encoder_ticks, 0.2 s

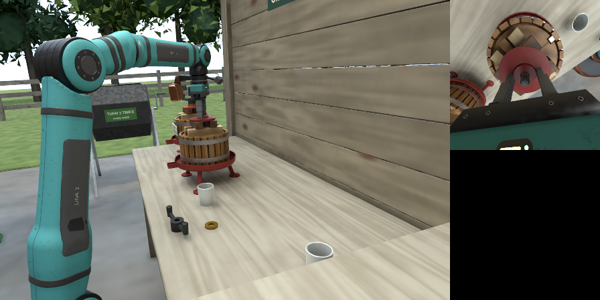R joints -23 9 83 0 88 -106, 692 272 282, 0 0 -100, -77 -64 0, 46. Camera 2 -716 457, 61 75 -26, 77 -64 -5
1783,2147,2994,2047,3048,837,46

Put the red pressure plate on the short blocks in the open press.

1783,2147,2994,2046,3049,836,35
